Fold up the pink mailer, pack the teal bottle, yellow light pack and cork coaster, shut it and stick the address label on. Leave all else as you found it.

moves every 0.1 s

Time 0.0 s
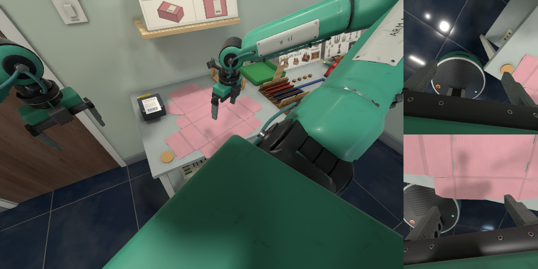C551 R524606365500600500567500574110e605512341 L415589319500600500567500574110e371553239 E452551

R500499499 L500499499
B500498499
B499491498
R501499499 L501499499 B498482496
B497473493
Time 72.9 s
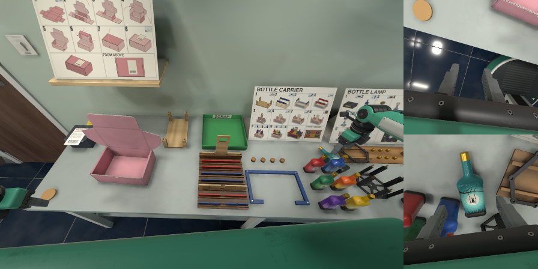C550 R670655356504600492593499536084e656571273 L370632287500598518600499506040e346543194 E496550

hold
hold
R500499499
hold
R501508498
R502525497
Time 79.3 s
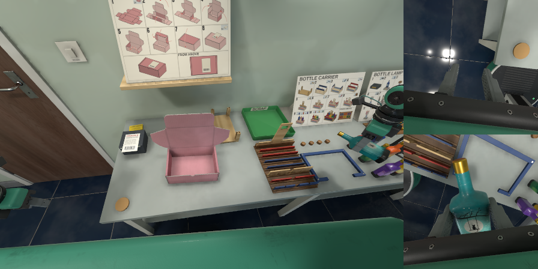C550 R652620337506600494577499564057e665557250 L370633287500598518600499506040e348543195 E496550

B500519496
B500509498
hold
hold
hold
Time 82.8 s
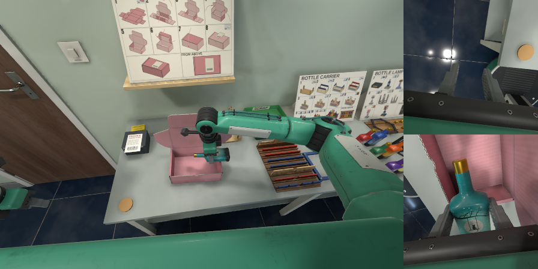C550 R509645341509600501498500600057e598593325 L370633287500598518600499506040e347542194 E496550

R451507496500494500500
R470504497501496500500
hold
R502499499500500501500
hold
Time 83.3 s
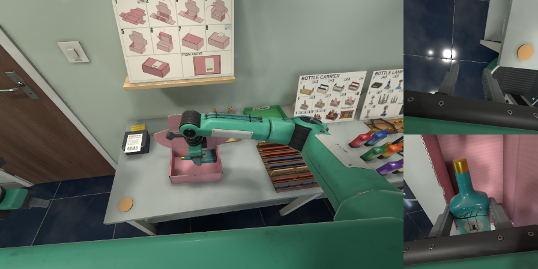C550 R498647340509600501493499600057e585595328 L370632287500598518600499506040e346542194 E496550

R501502500
R501517500
R502533499
R503540499
R503539499
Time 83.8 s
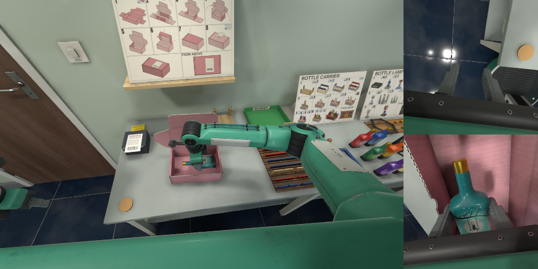C550 R498662340510600501493500600057e585601326 L370633287500598518600499506040e347543194 E496550

R502536498
R501530499
R500522499
R500515499500500501510e498504498
R501508499500500501508
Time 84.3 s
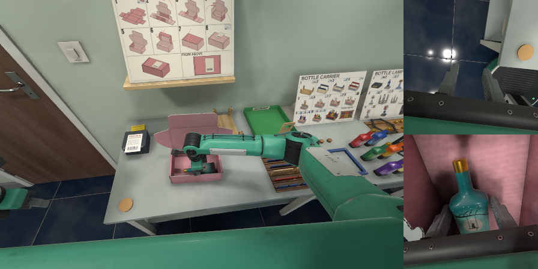C550 R498676340509600501493500600067e584607323 L370633287500598518600499506040e347543194 E496550

hold
hold
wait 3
R501499500
R502499501
hold
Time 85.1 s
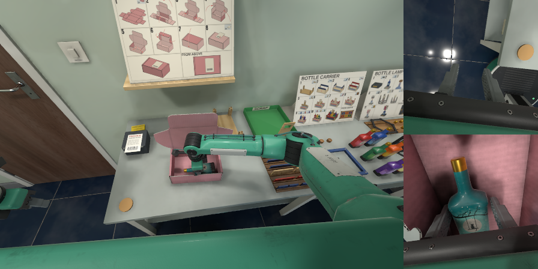C550 R499676341509600501493500600065e584607323 L370633287500598518600499506040e347543194 E496550

hold
hold
R500480499 L519505516500499500540
R500460500 L537512532500499500540
R502453502 L544515539501499500540
R505451501500500500475 L544515539501499500530
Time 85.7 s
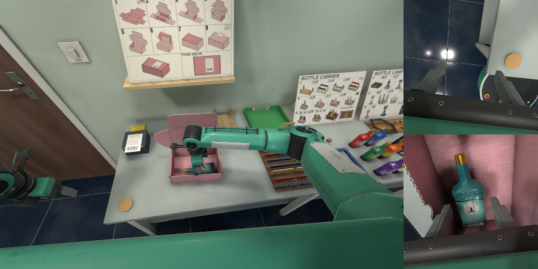C550 R499662341508600501493500600065e586602325 L383637299500598518600499508091e341551212 E496550

R513452500500500503500 L544514537501499500500
R523457502499500505500 L544513536501499501500
R536466504499500508500e545482492 L544513537501499501500
R545472506499500510500 L543514538501499500500
R550475506499500511500 L543514538501498500500e515527563
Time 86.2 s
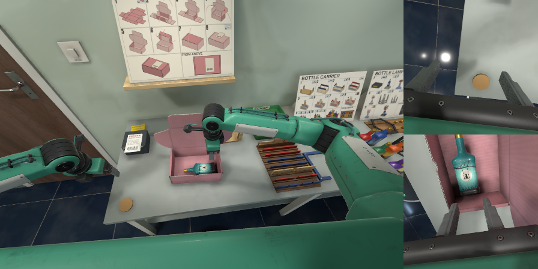C550 R513640342497600501493499600040e606592322 L407646319499598519600499510102e341569247 E496550

R550475506499500512500 L540513538e519523560
R545475509499500512500 L529511541501499500500
R541473513499500511500 L517509545501498500500
R530474522499500511500 L502506549501498500500
R520476533499500511500 L491504554501498500500
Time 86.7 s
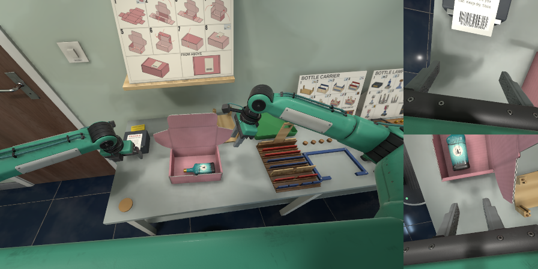C550 R536626350475597499493499600040e631584306 L419652344498598519599499514102e351579273 E496550

R511485543499500510500 L486503556501498500500e516503528
R504495545499500508500 L484502556502498500500e517501528
R500499529500500505500 L483502557502497500500e519503528
R499499509 L484502556502497500500e522505529
L484501554502498501500e525505530
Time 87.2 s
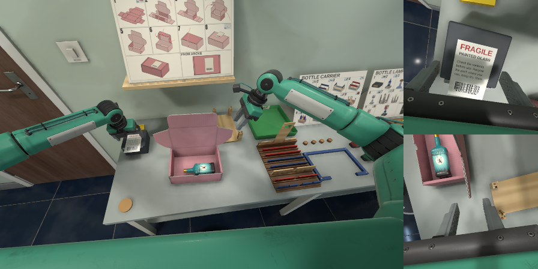C550 R539622367463593498492499600040e630584307 L412654375497598521598499519102e361580288 E496550

L484501555502498501500e529505532
L486505553501498501500e532505531
L488511549501498500500
L493524537502498500500
L498533524
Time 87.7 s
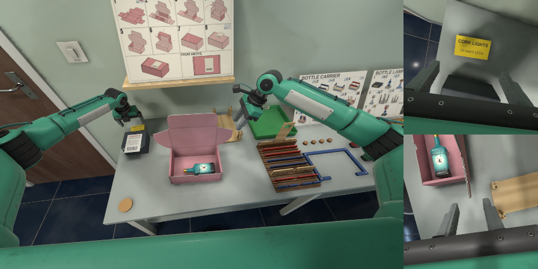C550 R539622367463593498493499600040e629584307 L405661403496598521597499522102e379585304 E496550

L499522510
L499506502501500501500
hold
hold
hold
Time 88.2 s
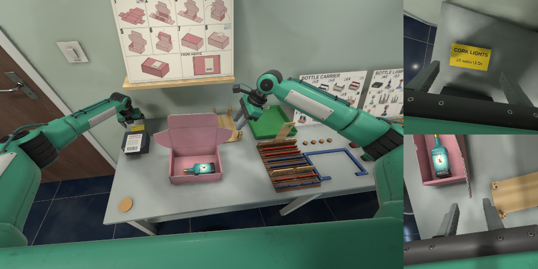C550 R539622367463593499493499600040e630584308 L405667406496597522597499523102e383588307 E496550

hold
hold
R499500499
L500499498
hold
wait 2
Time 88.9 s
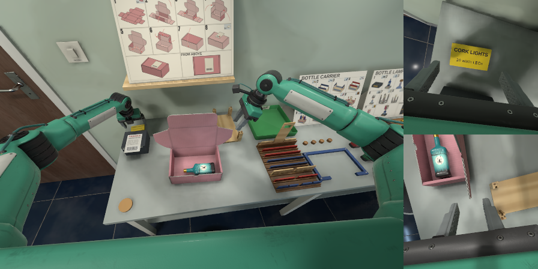C550 R539622367463593498493499600040e629584308 L405667406496597522597499523102e383588307 E496550

L497513506500499500500
L495527513500499500494
L497528510
L499520503500500500500
R500498498 L499510499
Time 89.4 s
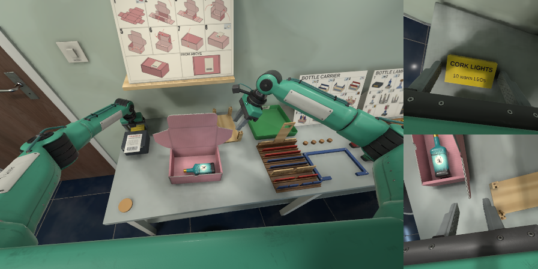C550 R539623367463593498493499600040e629584307 L404679410496598522597499523096e393594310 E496550

hold
hold
L500499499
L500499499500499500471
hold
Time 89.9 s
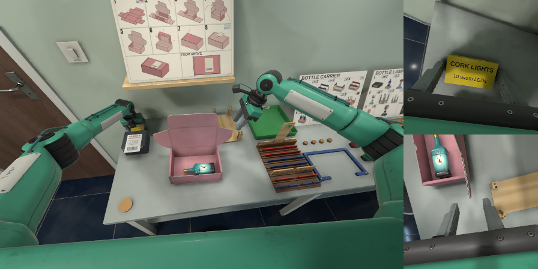C550 R539622367463593498493499600040e629584308 L404679410496598522597499524080e393594310 E496550

hold
hold
L500496498500501500500
L502481491501502500500e483489495
L504464483501503500500
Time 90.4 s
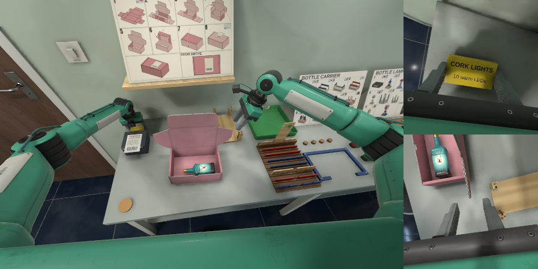C550 R539622366463593498493499600040e629584307 L404676409496597522597499523077e389592309 E496550

L505454476502505499500
L507454472502507499500
L509461468502507499500
L512470462502506498500
L515479455502506498500e471489473
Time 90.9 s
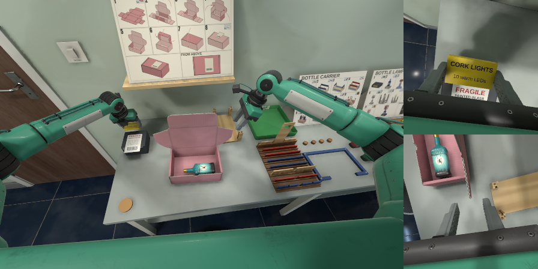C550 R539622367463593498493499600040e629584308 L409653391500596528599497511077e368583295 E496550

L518486450501505498500e474491473
L522492449500504498500e480496476
L526497451500503499500e487500482
L530500453500503500500e492500488
L533502455499502500500e497503494
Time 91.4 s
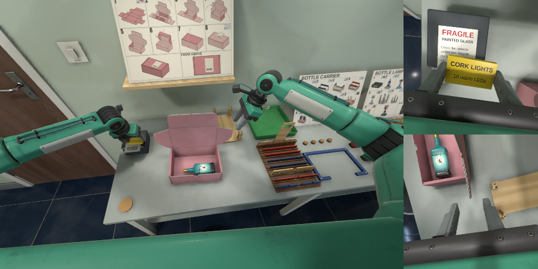C550 R539622367463593499493499600040e629584308 L423651364503596529600495504077e357580283 E496550

L537502459498501501500
L541503463498501501500
L545503468498501501500
L547502474
L551500483498500500500
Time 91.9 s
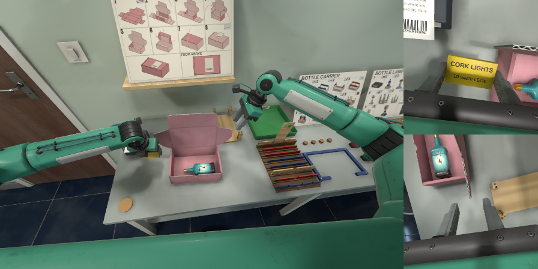C550 R539622367463593498493499600040e629584308 L447652347502596526600497503077e362585288 E496550

L552499491e534512533
L554498496499499501500e539510536
L554497500499499501500e543511534
L554497502499499500500e546512531
L554497503e547509529
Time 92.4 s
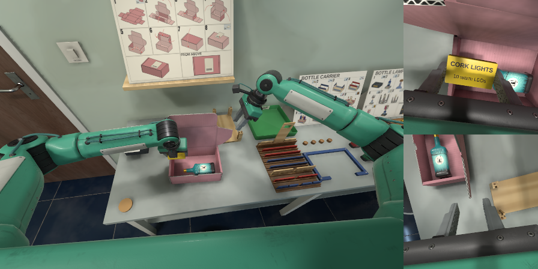C550 R539622367463593499493499600040e629584308 L477652346501597523600498505077e384592306 E496550

L554497505500499500500e550507527
L554497506499499500500e552506524
L553498506499499500500e552505520
L549498505500499500500e549504516
L529498503
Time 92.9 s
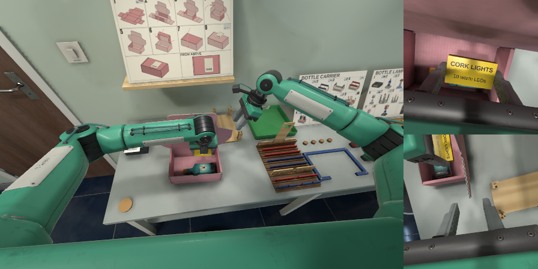C550 R538622367463593498493499600040e629584308 L505651349500598522600499507077e412595318 E496550

L509498500
hold
hold
hold
hold
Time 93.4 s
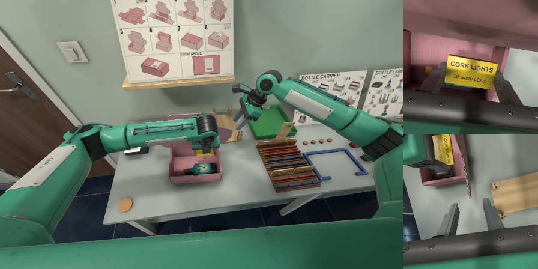C550 R539622367463593499493499600040e629584308 L506650350500598522600498507077e414595319 E496550

L498522504500499501500
L496545508
L496550509
L497545507e506517492
L498535503e506512495
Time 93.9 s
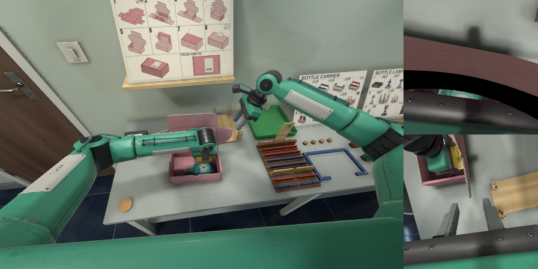C550 R539622367463593499493499600040e629584308 L505673354499598522600500508077e417604315 E496550

L499525501500500500510
L499513500
L499503500501500499500
hold
hold
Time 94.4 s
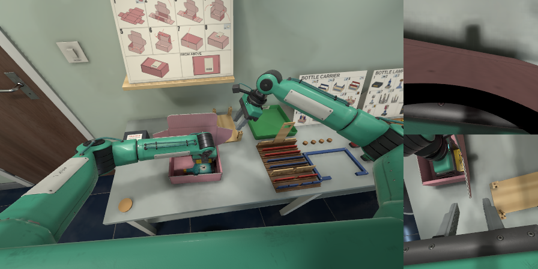C550 R539622367463593499493499600040e629584308 L505678354499597522600499508087e417606314 E496550

hold
L500480497
L500460495
L499451492e493479509
L497452489e492478509
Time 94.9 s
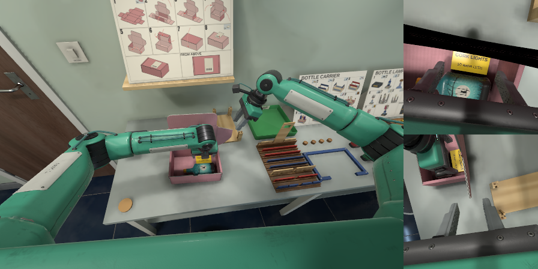C550 R538622367463593498493499600040e629584308 L504662351499597523600499508087e415601316 E496550

L489457487
L478468486499500500493
L464481485498500500500
L452492485498500500500
L446499484498500500500e451493479
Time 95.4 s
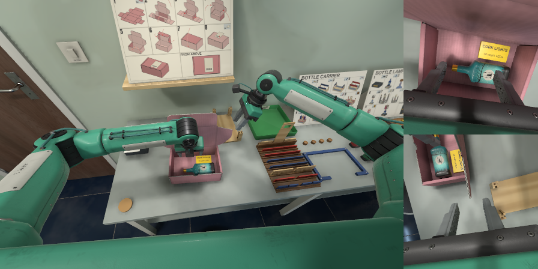C550 R538622367463593498493499600040e629584308 L487650344500598521600499508080e398595313 E496550

L445501484498500500500e451491476
L444501484498500500500e451492471
L446503482498500500500e454492468
L449506476498500501500
L453510470498499501500
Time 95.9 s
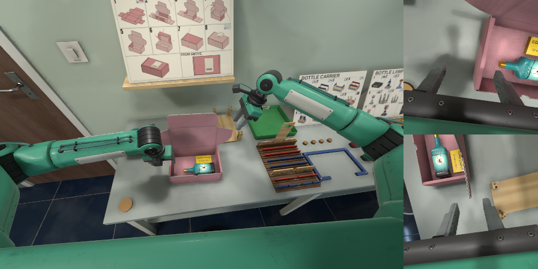C550 R539622367463593498493499600040e629584308 L460651335499598518600499508080e372590296 E496550

L458513465498499500500
L462515462498500500500
L463517460
L463517459499500500500
L463517459498500500500e474486457
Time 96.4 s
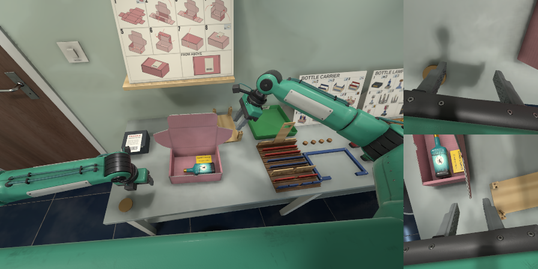C550 R539622367463593498493499600040e629584308 L436661312500599515600499508080e353587272 E496550

L463517458498500500500
L464516459498500500500
L465516461
L479509476
L494502492
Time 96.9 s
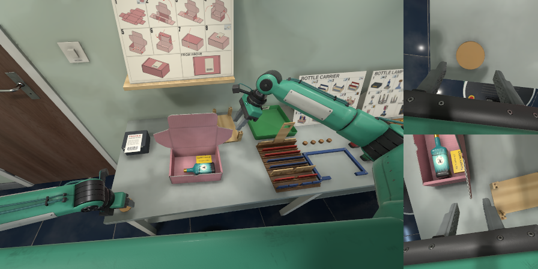C550 R539622367463593499493499600040e630584309 L420669295500599513600499508080e343579250 E496550

hold
hold
hold
hold
L499512506
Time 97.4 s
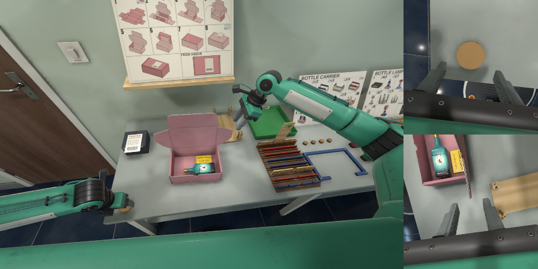C550 R539622367463593499493499600040e629584308 L420669296500599513600499508080e343579250 E496550

L497524512499501500494
L498525510
L499517504
L500508500
hold
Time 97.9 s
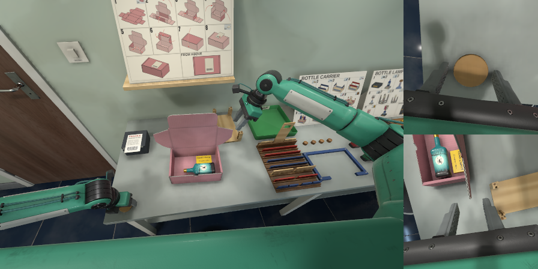C550 R539622367463593499493499600040e629584308 L419679299500599512600499507074e345584254 E496550

hold
hold
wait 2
L501499499501500500471
hold
hold
